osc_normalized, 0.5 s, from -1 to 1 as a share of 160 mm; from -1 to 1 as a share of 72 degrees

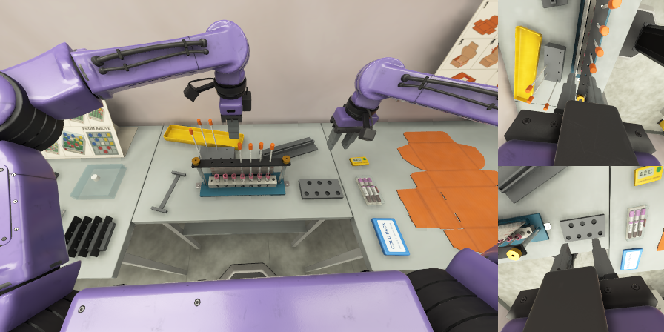R 477 -297 222, 1 0 -100, 0 -100 0, 37. L 489 20 281, 0 1 -100, -100 2 0, 20. Base. Head -3 56. Camera 120 -4 650, 56 -3 -83, -5 -100 0

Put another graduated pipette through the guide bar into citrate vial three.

[0.000, 0.000, 0.000, 0.000, 0.000, 0.000, 0.22, 0.553, 0.396, -0.124, -0.009, 0.001, 0.000, 0.47, 0.000, 0.000, 0.000, 0.000, 0.000]
